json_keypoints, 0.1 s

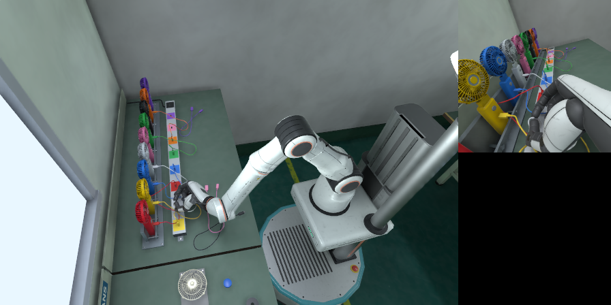R 707 -177 59, 78 -13 -62, -16 -99 0, 0, tips 23 52 155, 26 75 157, 9 61 93, -14 58 84, -30 58 76. Base. Camera 615 476 1137, -15 -62 -77, -97 25 -1
{"arm": {"points": [614.1, -161.8, 133.2, 708.9, -167.3, 59.0, 705.6, -187.0, 59.0], "thumb": [22.7, 51.6, 155.0], "index": [26.4, 75.3, 156.7], "middle": [9.3, 61.5, 93.4], "ring": [-13.7, 58.1, 83.5], "little": [-30.4, 58.2, 75.5]}, "base": [0.0, 0.0, 0.000]}

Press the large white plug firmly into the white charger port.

{"arm": {"points": [612.4, -163.2, 124.1, 706.6, -169.4, 49.4, 703.2, -189.1, 49.4], "thumb": [27.5, 77.4, 141.2], "index": [31.3, 53.7, 141.4], "middle": [9.3, 61.5, 90.8], "ring": [-14.6, 58.9, 80.8], "little": [-30.0, 58.8, 73.6]}, "base": [0.0, -0.3, 0.000]}
